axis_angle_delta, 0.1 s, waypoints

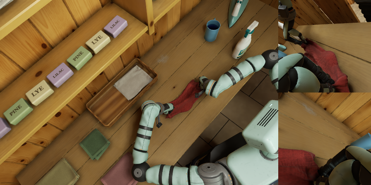R 516 -28 901, 0 -1 -100, 94 -35 0, 0, tips 14 30 105, 18 41 105, 3 37 105. L 476 212 901, 0 -1 -100, -6 100 -1, 0, tips 13 -32 105, 18 -42 105, 4 -38 105. Base. Camera 158 410 2059, 40 -9 -91, -46 -88 -12

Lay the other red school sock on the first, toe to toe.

right position: 3.4 0.3 -2.9; rotation: 0.49 0.50 0.71 0.2; gripper: 0.0; thumb: 0.4 3.4 -1.9; index: -0.3 -2.2 -1.2; middle: 0.2 -1.1 -0.7
left position: 3.2 0.6 -2.8; rotation: 0.83 0.56 -0.01 0.5; thumb: 0.5 -3.6 -2.1; index: -0.4 2.4 -1.5; middle: 0.1 1.1 -0.7
base: -0.1 0.0 -0.1
